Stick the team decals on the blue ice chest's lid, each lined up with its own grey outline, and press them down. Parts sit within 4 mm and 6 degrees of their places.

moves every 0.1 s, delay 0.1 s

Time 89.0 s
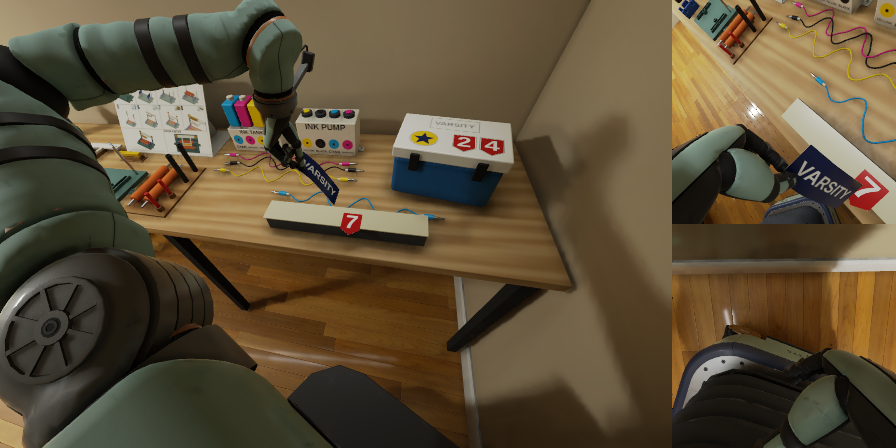C550 R542736197454545576514589456081t513490603i518589604m503590605e542624170 L478572347549586490584450482000t514457602i514449604m506462553e408521320 E536544

B516513463
B521517452
B525520442
B528523434
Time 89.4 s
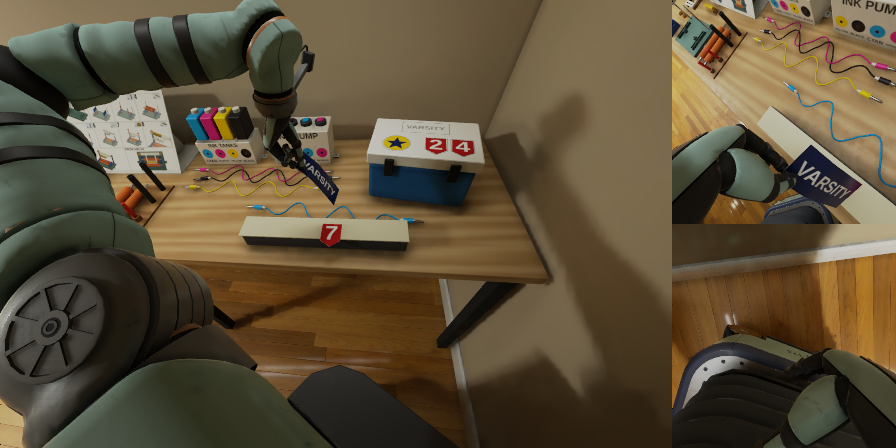C550 R542736197454545576514589456081t513490603i518589604m503590605e542624170 L478572347549586490584450482000t514457602i514449604m506462553e409521319 E536544

B530524429
B532525426
B533525426
B532525428
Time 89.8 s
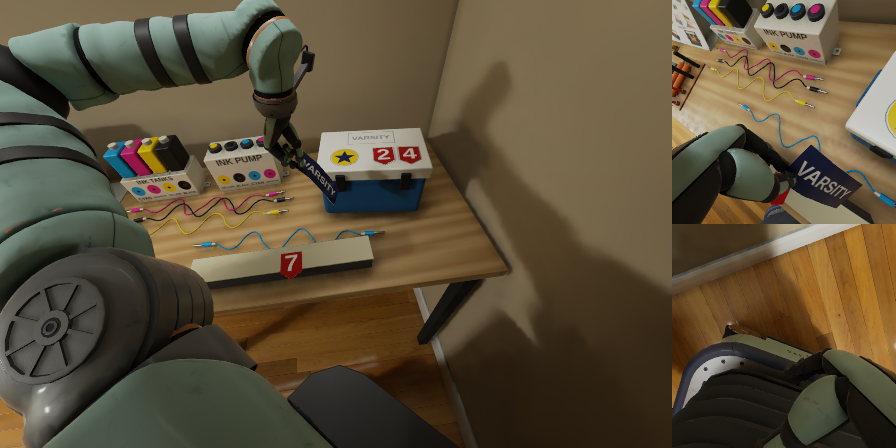C550 R542736196454545576514589456081t513490603i518589604m503590605e544624169 L478572347549586489584450482000t514457602i514449604m506462553e406521314 E536544

B529523432
B526521439
B523518448
B518514458
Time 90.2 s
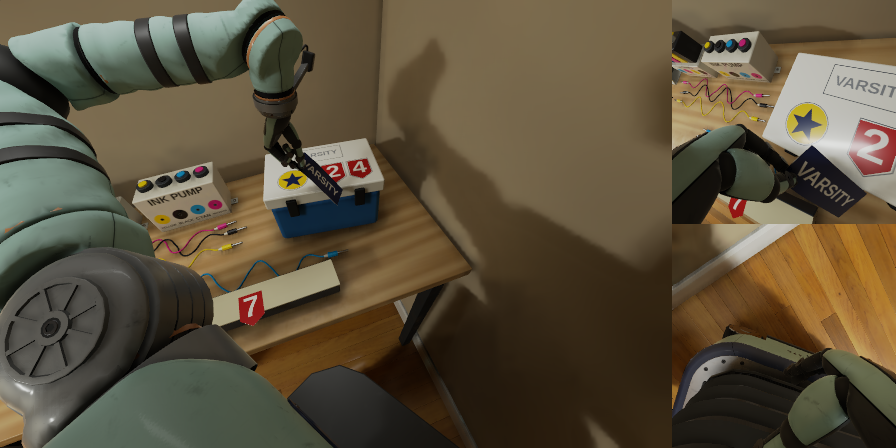C551 R542736196454545576514589456081t513490603i518589604m503590605e542624168 L478573346549586489585450482000t514457602i514449604m506462553e409521318 E536544

B513510469
B507506482
hold
hold
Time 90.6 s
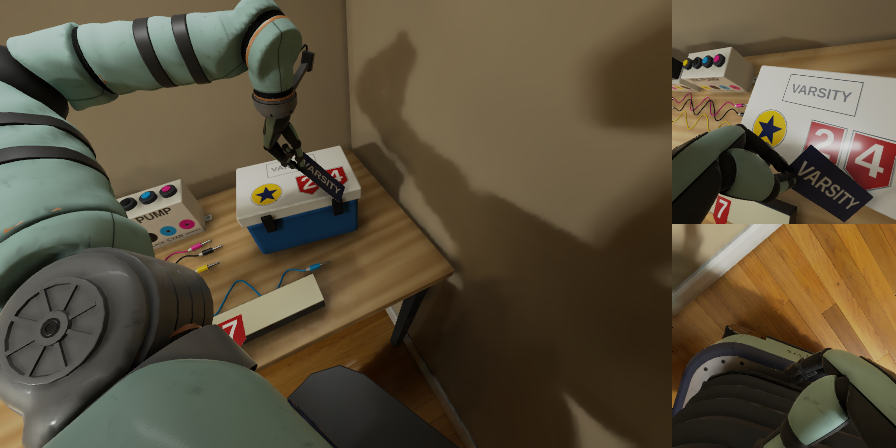C551 R542736195454545576514589456081t513490603i518589604m503590605e541624168 L477573346549586489585450482000t514457602i514449604m506462553e408521318 E536544

hold
hold
hold
hold
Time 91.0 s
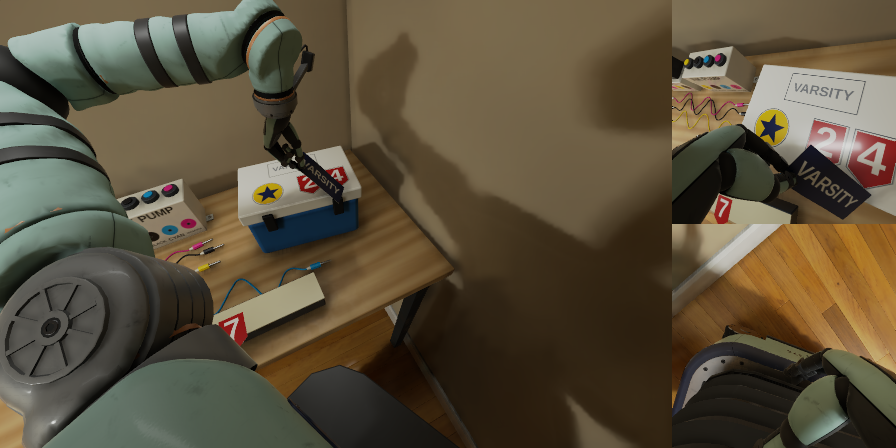C550 R542736196454545576514589456081t513490603i518589604m503590605e542624169 L478573347549586489585450482000t514457602i514449604m506462553e408521319 E536544

hold
hold
L499489499
L496482504500497500500
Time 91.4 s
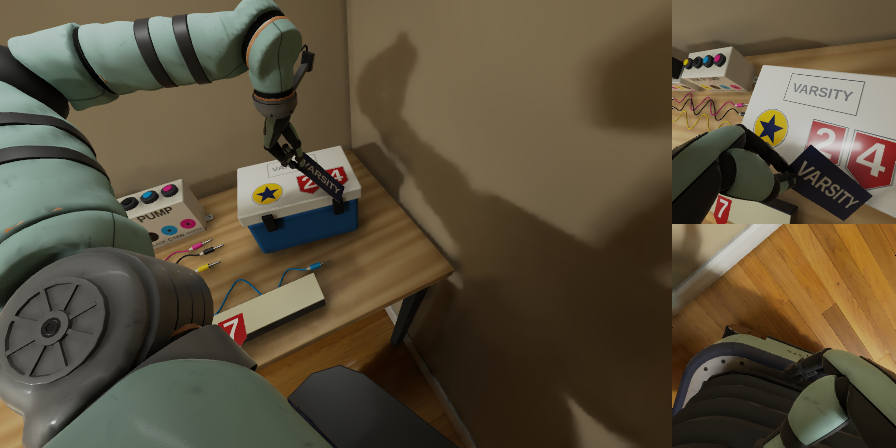C551 R542736196454545576514589456081t513490603i518589604m503590605e542624169 L478572347549586489585450482000t514457602i514449604m506462553e408521319 E536544

L484485522500486500500
L471492540500475500500
L467497544499473500500
L470499539500476501500
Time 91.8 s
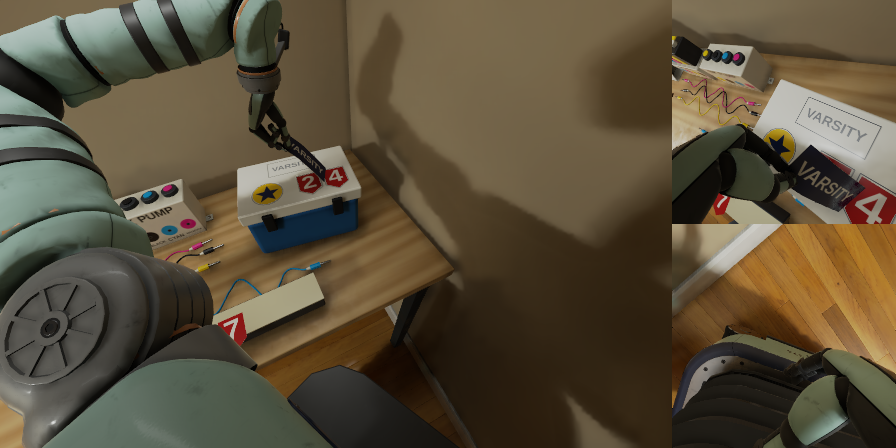C550 R542736196454545576514589456081t513490603i518589604m503590605e542624169 L467567362551586503586449508000t514457602i514449604m506462553e407522318 E536544

L479499527501483501500
L488498515500489501500
L495497506
L499498501501498500500
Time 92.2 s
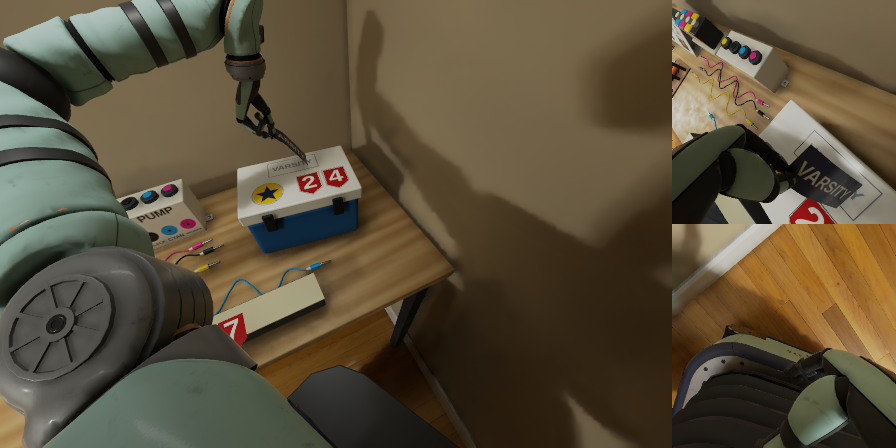C551 R542736196454545576514589456081t513490603i518589604m503590605e542624169 L461567370549587511583450524000t514457602i514449604m506462553e408522319 E536544

Lt502490495
hold
hold
L499500499
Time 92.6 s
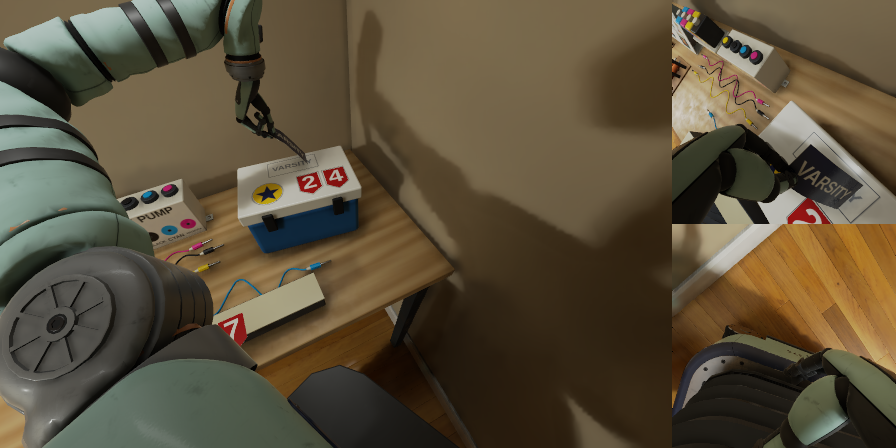C551 R542736196454545576514589456081t513490603i518589604m503590605e542624169 L461568371549586512583450524000t514457602i514449604m506462553e408522319 E536544

L499503499500499500500
L500507499500498500500
L500511498
L500512498
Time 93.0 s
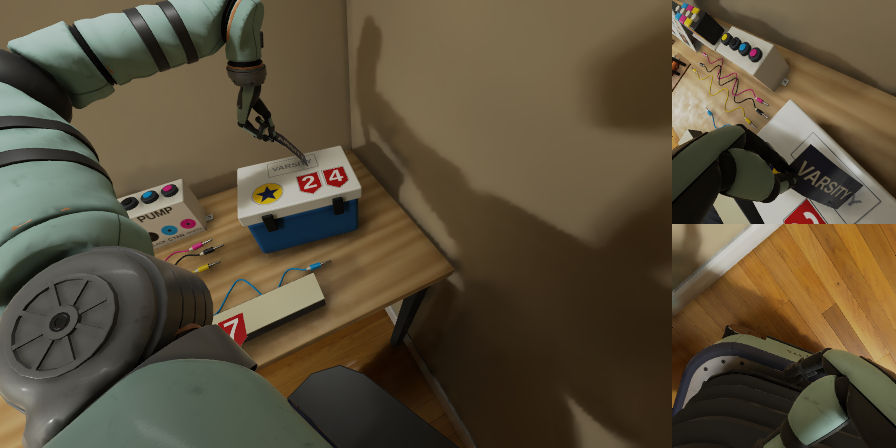C551 R542736196454545576514589456081t513490603i518589604m503590605e542624169 L461571371548587513583450526000t514457602i514449604m506462553e408523319 E536544

L500512499
L500512499500500501500
L499511498499500503500
L499508498498500506500
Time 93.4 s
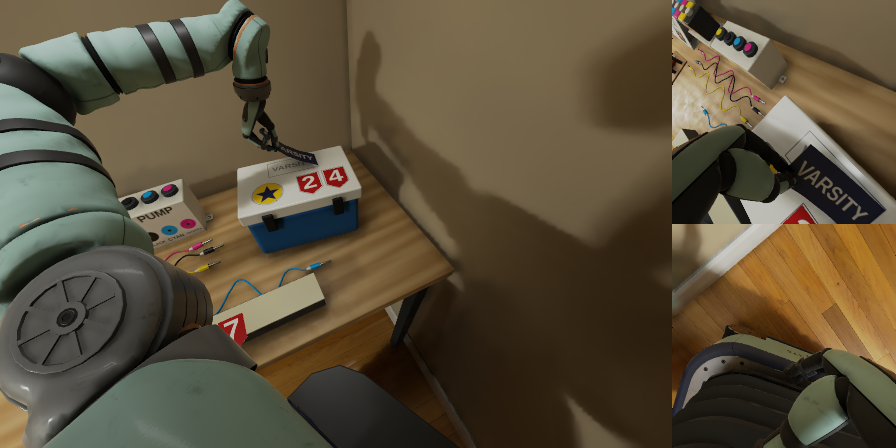C551 R542736196454545576514589456081t513490603i518589604m503590605e542624169 L460578371547588513584452526000t514457602i514449604m506462553e408524320 E536544

L499506498498500510500
L500504498497500513500
L502503499496500515500
L503503499496500516500e525494514
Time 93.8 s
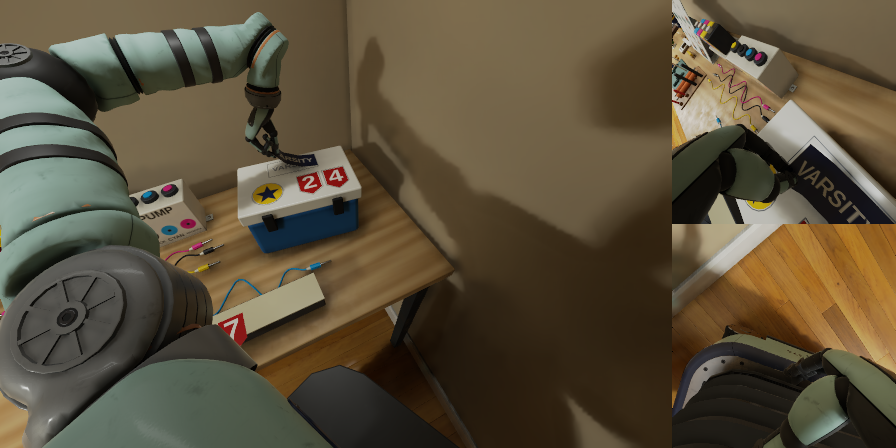C551 R542736196454545576514589456081t513490603i518589604m503590605e542624169 L460581371530595508591469528000t514457602i514449604m506462553e415524325 E536544

L503503499496500517500
L504503499496500518500
L505504499495500518500
L506504500495500517500
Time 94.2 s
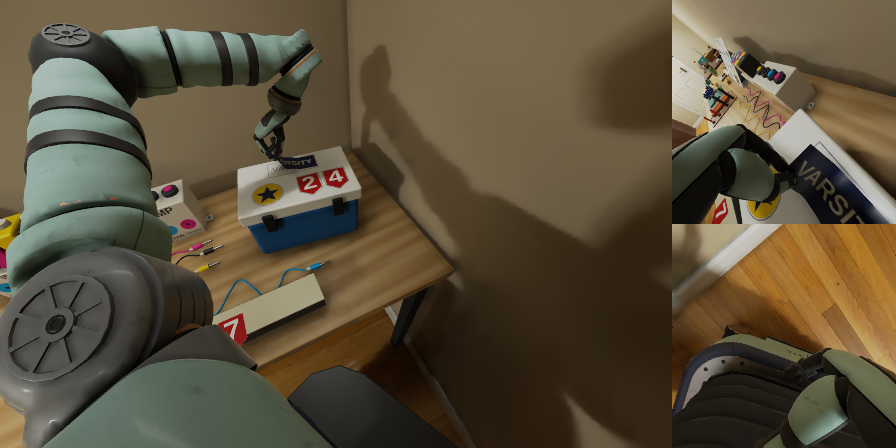C550 R542736196454545576514589456081t513490603i518589604m503590605e542624169 L460584371504600501596496529000t514457602i514449604m506462553e428522331 E536544

L506504500496500517500
L506504500496501517500
L506504500496501516500
L505503500497500513500
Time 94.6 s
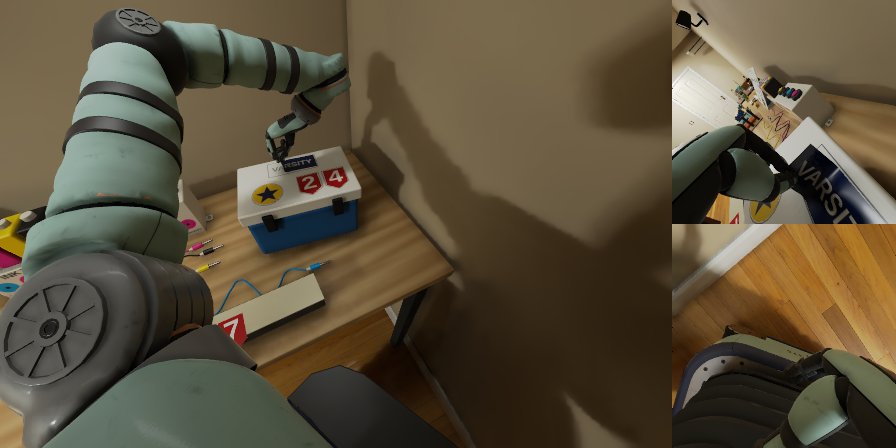C550 R542736196454545576514589456081t513490603i518589604m503590605e542624169 L462586371478597494593523528000t514457602i514449604m506462553e444521335 E536544

L503501499498500509500
L501499499
L500499499500500501500
hold
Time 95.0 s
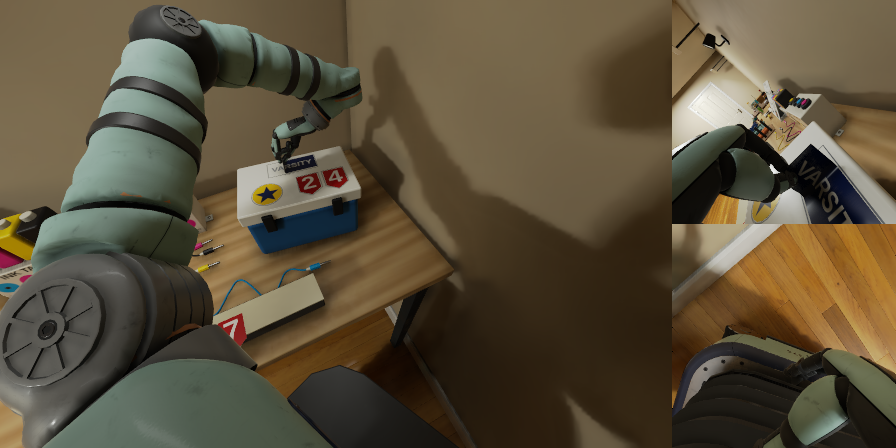C550 R542736196454545576514589456081t513490603i518589604m503590605e542624169 L463587372470595492591531528000t514457602i514449604m506462553e450521335 E536544

hold
Lt500502500i500501500
Lt500509502i500501500
Lt498515504i500501500
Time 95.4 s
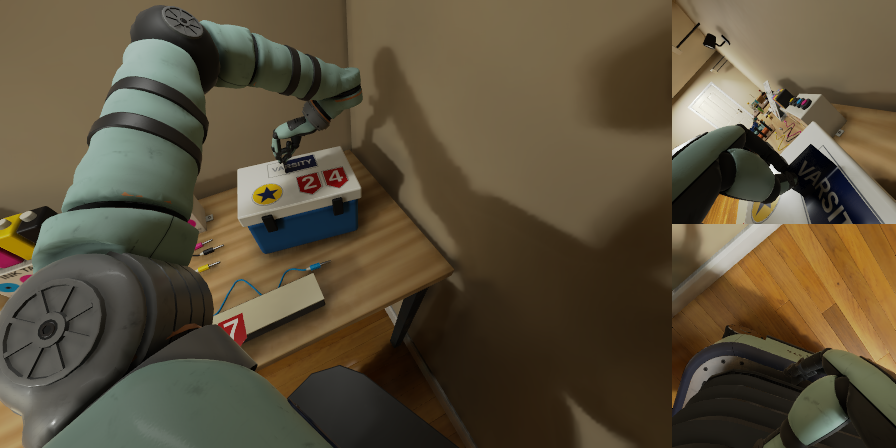C550 R542736196454545576514589456081t513490603i518589604m503590605e542624169 L463587372470595492591531528000t514460602i514449604m506462553e450521336 E536544

Lt499515504
Lt498515502i500499500
Lt498512501i500499500
Lt498511500
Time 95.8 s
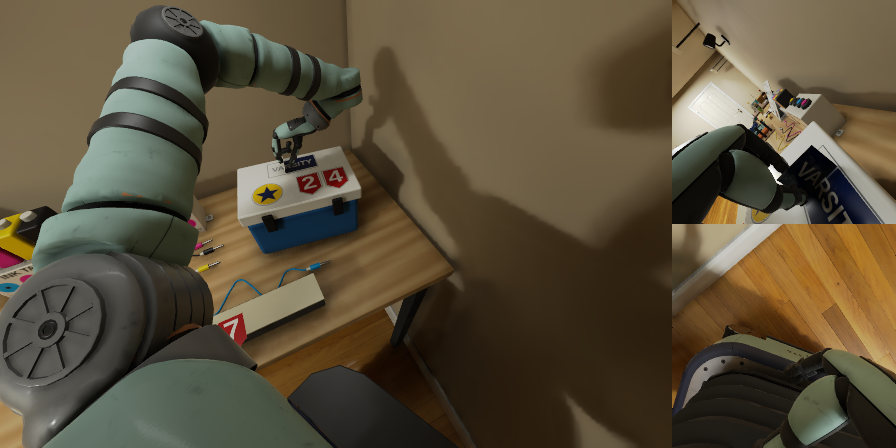C550 R542736196454545576514589456081t513490603i518589604m503590605e542624169 L463587372470595492591531528009t512477606i514449604m506462553e450521336 E536544

Lt498511500
Lt498507500
hold
hold
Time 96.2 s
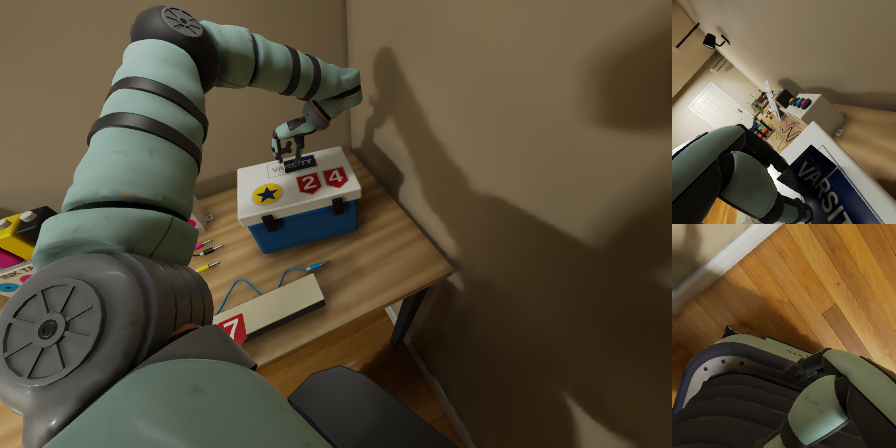C550 R542736196454545576514589456081t513490603i518589604m503590605e542624169 L463587372470595492591531528019t509487606i514449604m506462553e450521336 E536544

L499500498t500500499
L499503498
L498504498
L498505499
L498505499
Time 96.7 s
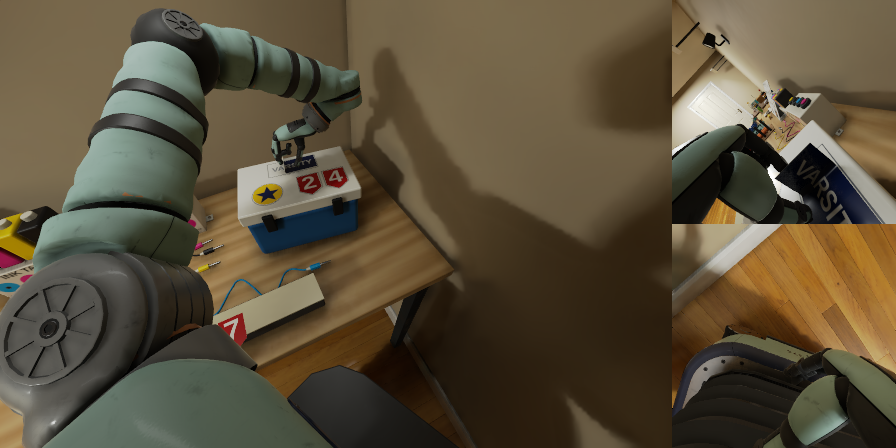C550 R542736196454545576514589456081t513490603i518589604m503590605e542624170 L462588372470595492591531528018t510487605i514450603m506462553e449522336 E536544

L498504499
L498503499
hold
hold
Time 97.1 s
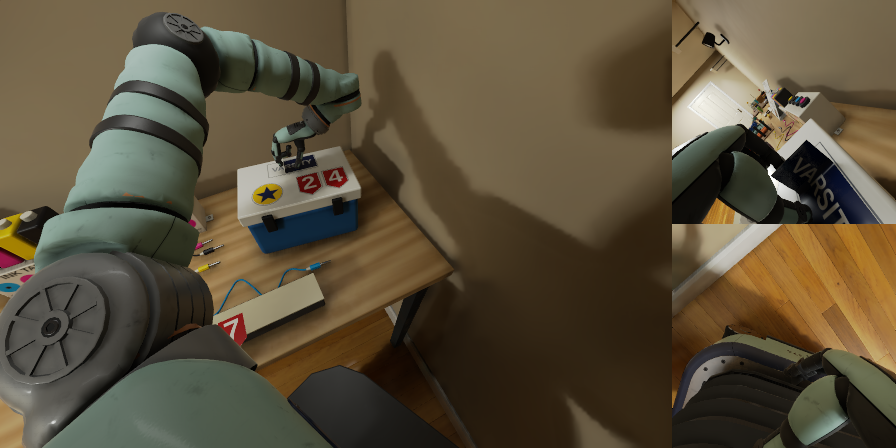C550 R542736196454545576514589456081t513490603i518589604m503590605e542624170 L462589372470595492591531528018t510487605i514450603m506462553e449523336 E536544

hold
Lt501499500i502495501
Lt502496500i502492501
Lt503494501i502490502
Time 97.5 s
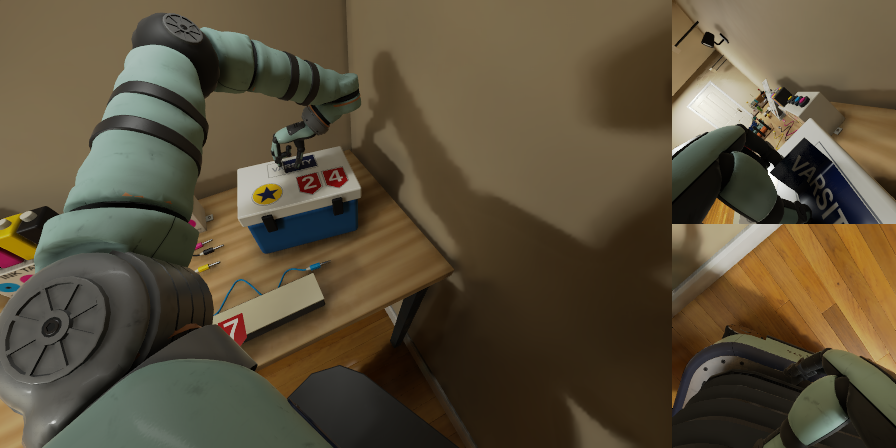C550 R542736196454545576514589456081t513490603i518589604m503590605e542624170 L462589371470595492591531528020t510486605i516445605m506462553e449523336 E536544

Lt504493501i502490502
Lt503494500i501490501
Lt502501500i501490500
Lt499507500i500490500
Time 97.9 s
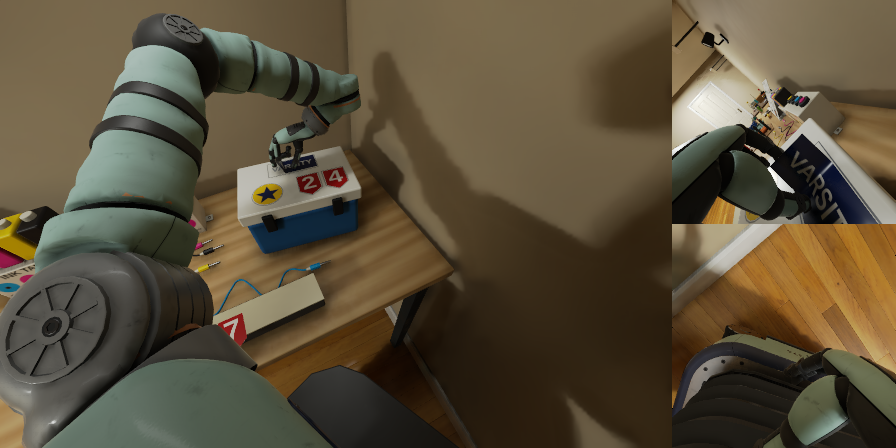C550 R542736196454545576514589456081t513490603i518589604m503590605e542624169 L462590371470595492591531528020t513479606i517432606m506462553e449523336 E536544

Lt497512499i501490499
Lt496515499i500490499
Lt497515498i501490498
Lt497515498i500492499
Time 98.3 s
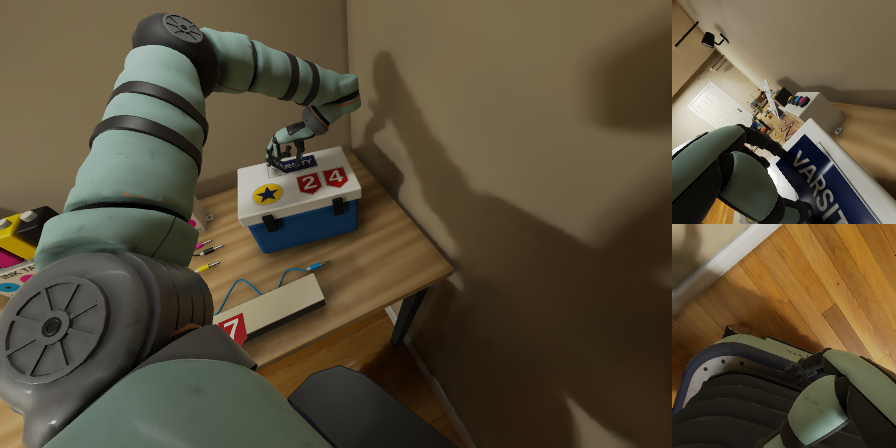C550 R542736196454545576514589456081t513490603i518589604m503590605e542624170 L462589372470595492591531528034t511487605i518421606m506462553e449523336 E536544

Li500494499
Lt498511499i500496499
L500497499t499508501i500496499
L501495500500500499500t500502501
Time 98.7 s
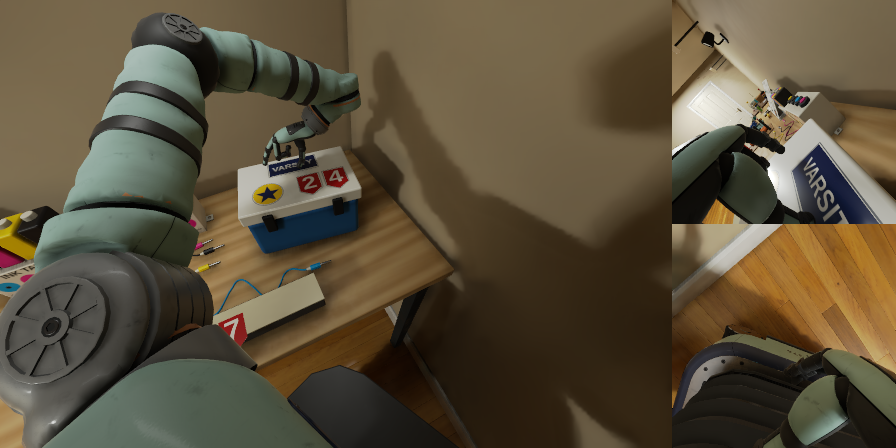C550 R542736196454545576514589456081t513490603i518589604m503590605e542624170 L462589372471595492591530528045t510495604i518413604m506462553e449523336 E536544

L507497507502500493500t501493502
L512500513503500488500t500494501i500498500
L508504509502499491500t499499500i500498500
L502507502501500496500t499503499i501496499
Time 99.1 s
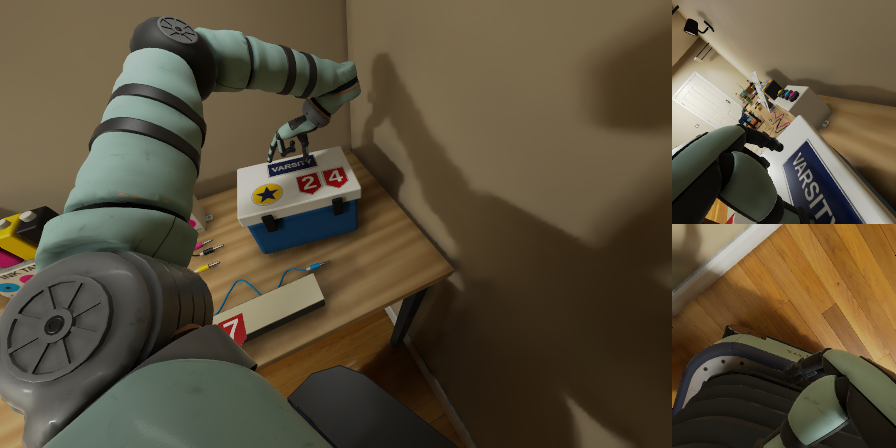C550 R542736196454545576514589456081t513490603i518589604m503590605e542624169 L466590376482598495594519529046t509493606i518409603m506462553e448524336 E536544

L500505499i500496499
L497503498t499505499
L488498496t499503499i500498499
L478493494t499501499
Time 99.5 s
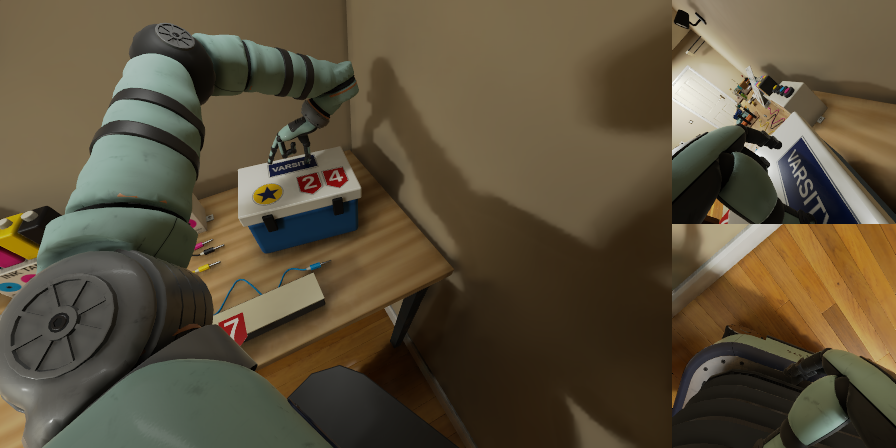C550 R542736196454545576514589456081t513490603i518589604m503590605e542624170 L464590375484599495594517529050t509496604i518405602m506462553e444524336 E536544

L476494493
L481499493t499502499
L489504495t500502500
L497506498
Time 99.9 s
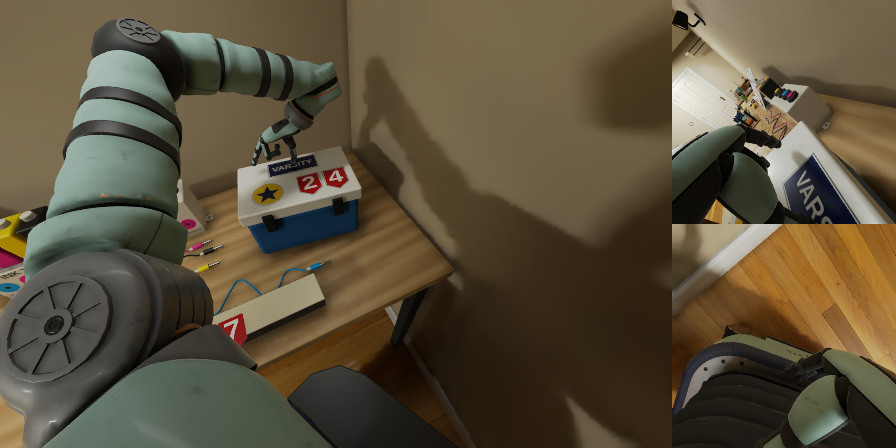C550 R542736196454545576514589456081t513490603i518589604m503590605e542624170 L456590373484599495594517528051t508497604i518405602m506462553e438523334 E536544

hold
L498502499t502499501
L488497496t503499501
L478493493t505498500
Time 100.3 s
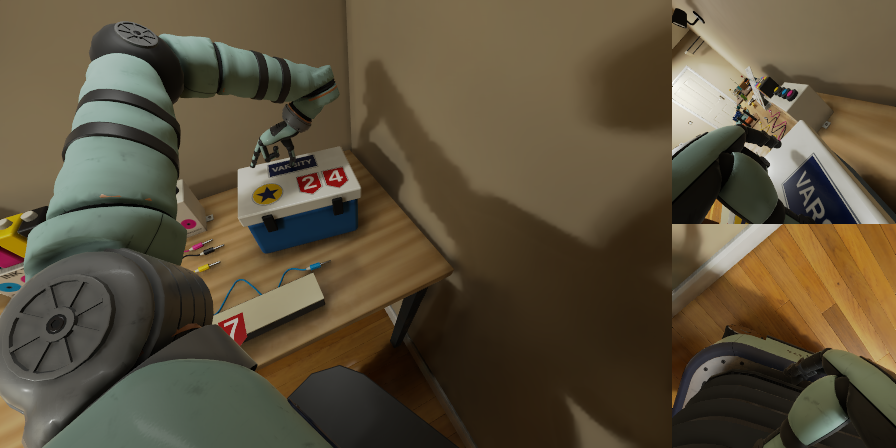C550 R542736197454545576514589456081t513490603i518589604m503590605e542624170 L455590373484599495594517528051t509497604i518405602m506462553e437524335 E536544

L476494493t503499500
L481499493t499501500
L490504495t496502500
L497506498
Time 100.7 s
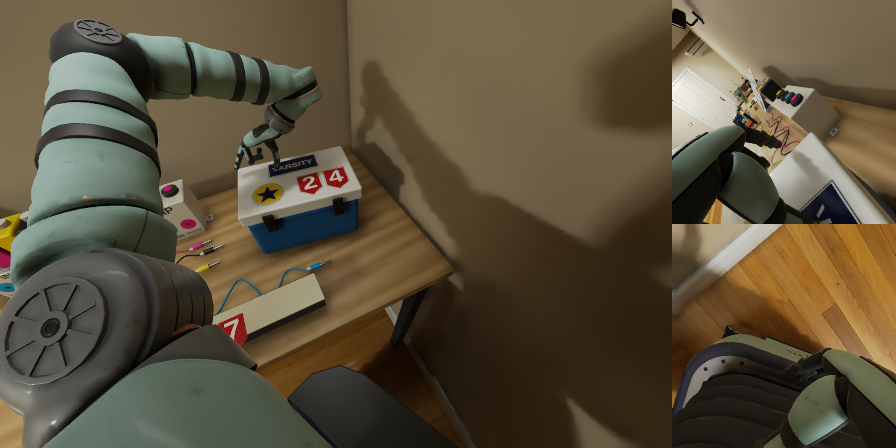C550 R542736196454545576514589456081t513490603i518589604m503590605e542624170 L446590370484599495594517528050t511496604i518405602m506462553e429522331 E536544

Lt498501500
hold
L500498500
L500492499
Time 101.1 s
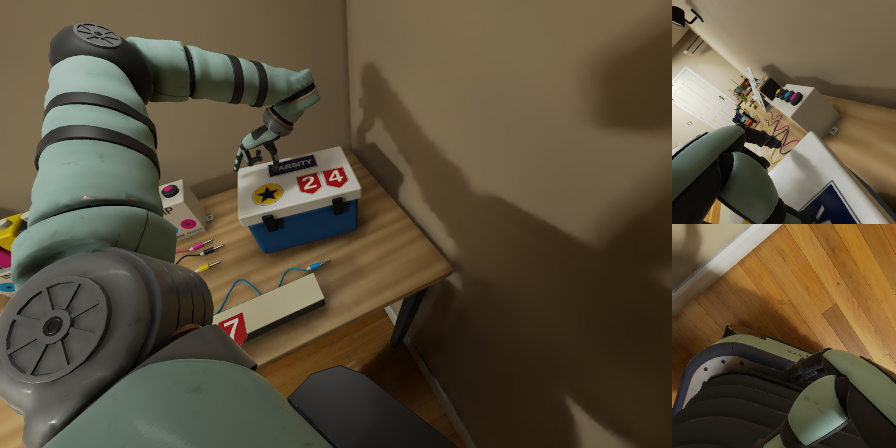C550 R542736197454545576514589456081t513490603i518589604m503590605e542624170 L446590371484599495594516529050t511496604i518405602m506462553e428523332 E536544

L500482499
L500474498
L501469498
L501467498
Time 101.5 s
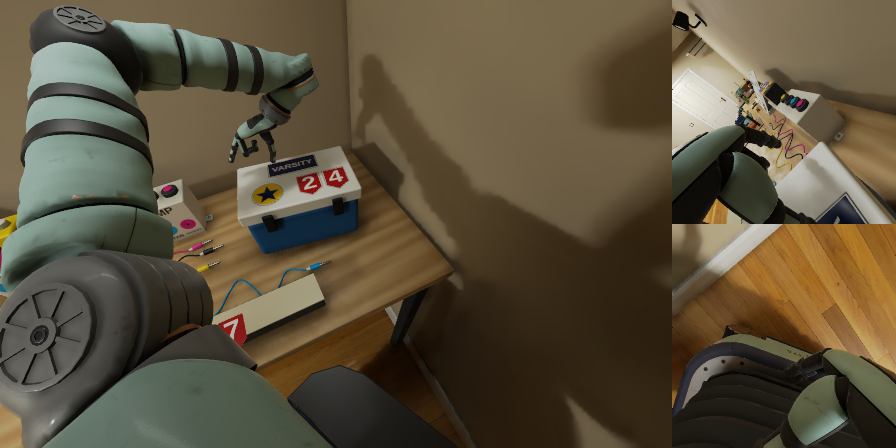C550 R542736196454545576514589456081t513490603i518589604m503590605e542624169 L446582370484599495594517528051t509497604i518405602m506462553e428519330 E536544

L500473499
L500482499
L500490499
hold
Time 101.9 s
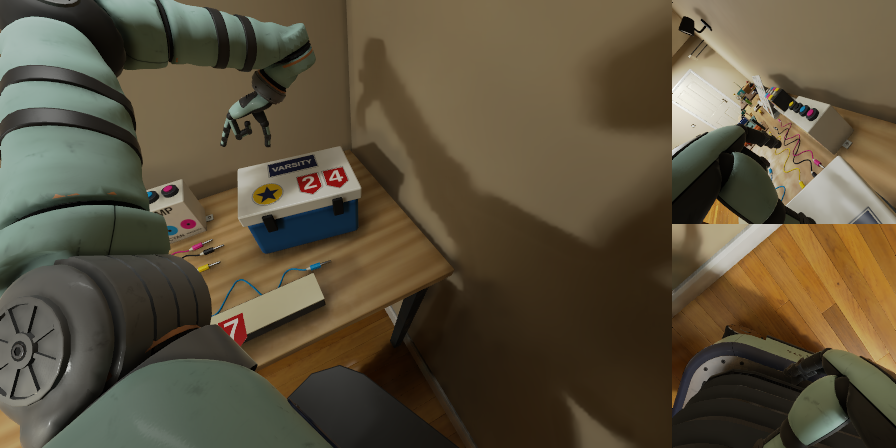C550 R542736196454545576514589456081t513490603i518589604m503590605e542624170 L446573370484599495594517529051t509497604i518405602m506462553e429513327 E536544

hold
hold
L500489498t504510500i494510503m500501510
L500479498t504513499i494506502
L500475499
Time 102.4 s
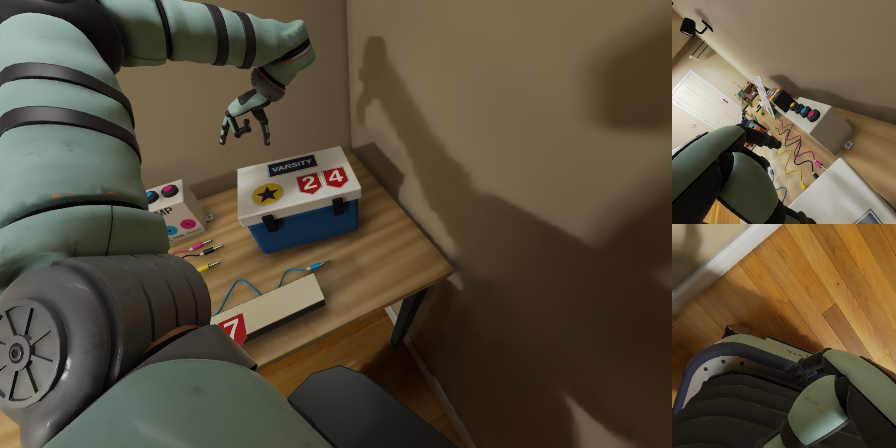C551 R542736196454545576514589456081t513490603i518589604m503590605e542624169 L446570370483598495594517528054t510503605i515410603m506464558e429509325 E536544

L500477499i499500500
L501486498
hold
L500498499
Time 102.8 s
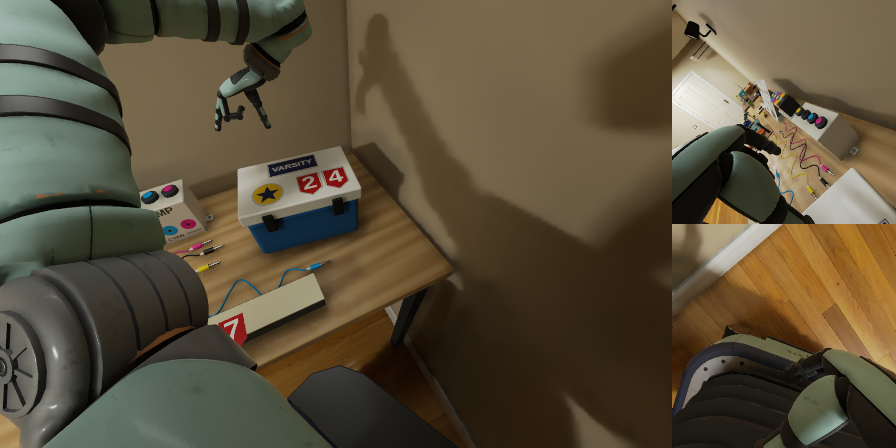C550 R542736196454545576514589456081t513490603i518589604m503590605e542624170 L446562370483598495594517528060t512510603i513411604m506463562e430506324 E536544

hold
hold
hold
hold
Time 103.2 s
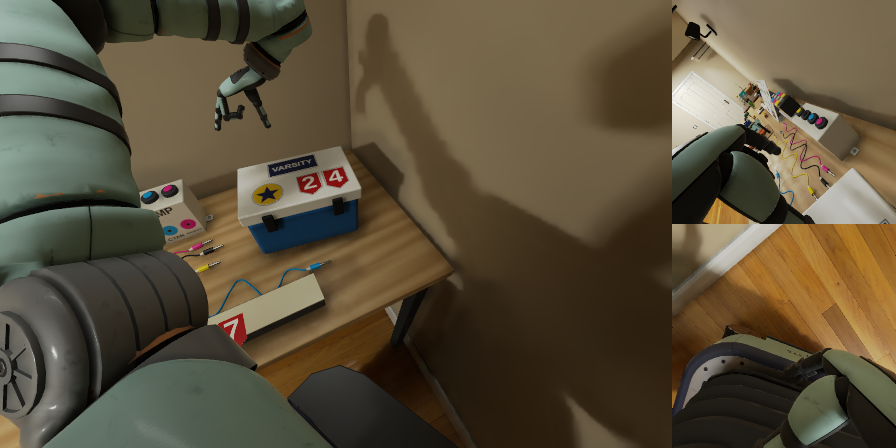C550 R542736196454545576514589456081t513490603i518589604m503590605e542624169 L446562370483598495594517528060t512510603i513411604m506463562e430506324 E536544

hold
hold
hold
hold
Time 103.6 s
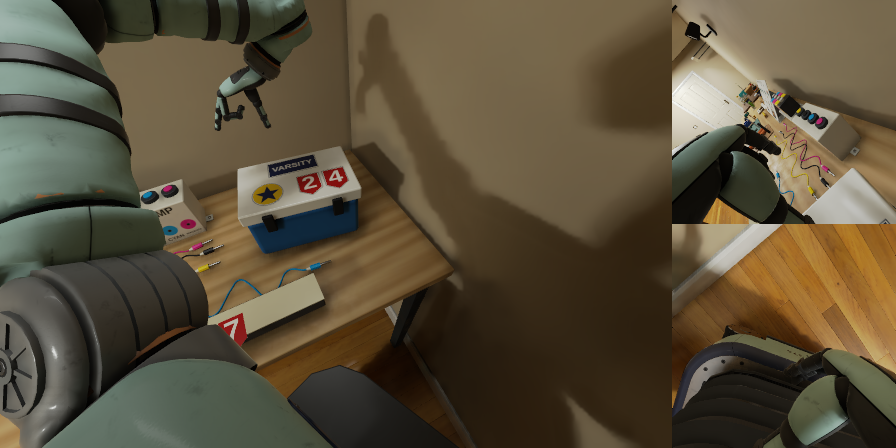C550 R542736196454545576514589456081t513490603i518589604m503590605e542624169 L446562370483598495594517528060t512510603i513411604m506463562e430506324 E536544

hold
hold
hold
hold
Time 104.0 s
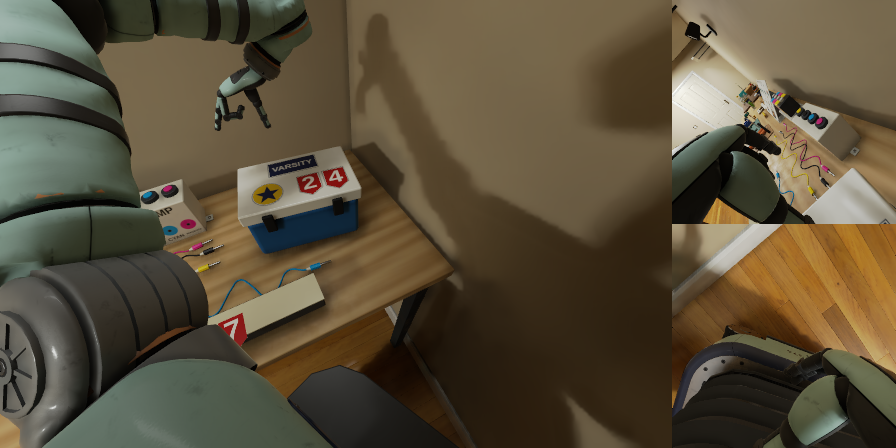C550 R542736196454545576514589456081t513490603i518589604m503590605e542624169 L446562370483598495594517528060t512510603i513411604m506463562e430506324 E536544

done
